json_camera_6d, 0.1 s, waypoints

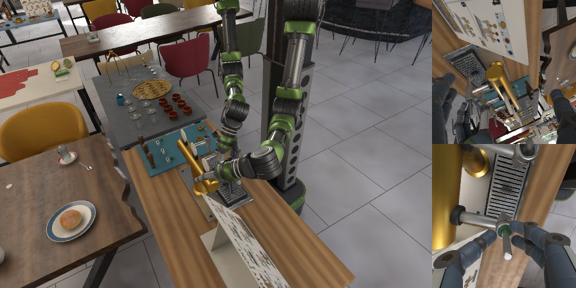R 57 76 1118, 11 73 68, 67 -56 49, 18, tips 0 -19 146, 12 16 146, -12 17 147. L 7 132 931, -29 39 87, -96 -13 -26, 126, tips 0 75 146, 12 -74 147, -12 -74 147. Base. Camera 1003, -8 -75 -66
{"right": {"position": [0.057, 0.076, 1.118], "rotation": [-0.735, -0.395, 0.551, 0.669, -0.559, 0.490], "gripper": 0.018, "thumb": [0.000, -0.019, 0.146], "index": [0.012, 0.016, 0.146], "middle": [-0.012, 0.017, 0.147]}, "left": {"position": [0.007, 0.132, 0.931], "rotation": [-0.012, 0.911, -0.413, -0.956, -0.132, -0.264], "gripper": 0.126, "thumb": [0.000, 0.075, 0.146], "index": [0.012, -0.074, 0.147], "middle": [-0.012, -0.074, 0.147]}, "base": [0.000, 0.000, 0.000]}

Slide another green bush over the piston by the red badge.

{"right": {"position": [0.057, 0.076, 1.117], "rotation": [-0.735, -0.393, 0.553, 0.669, -0.552, 0.497], "gripper": 0.020, "thumb": [0.000, -0.019, 0.146], "index": [0.012, 0.018, 0.146], "middle": [-0.012, 0.018, 0.147]}, "left": {"position": [0.007, 0.131, 0.931], "rotation": [-0.010, 0.906, -0.424, -0.956, -0.134, -0.262], "gripper": 0.126, "thumb": [0.000, 0.075, 0.145], "index": [0.012, -0.074, 0.147], "middle": [-0.012, -0.074, 0.147]}, "base": [0.000, 0.000, 0.000]}
